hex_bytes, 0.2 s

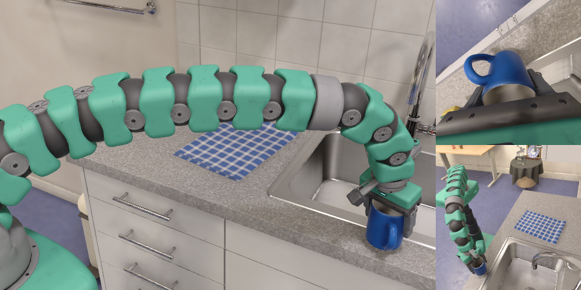R 357 644 760, 20 96 17, -65 1 76, 80. Camera 713, 0 51 86, 100 1 0

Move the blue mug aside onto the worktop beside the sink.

8237DB8A68008008005D1
